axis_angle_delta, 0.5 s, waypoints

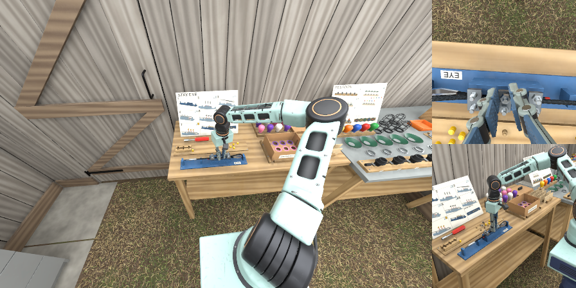R 509 37 81, 1 0 -100, -31 95 0, 18. Base. Camera 0 126 726, 68 -8 -73, -12 -99 0

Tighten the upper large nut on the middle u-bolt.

position: 0.3 -0.4 0.0; rotation: 0.00 0.00 1.00 37.1; gripper: 0.9
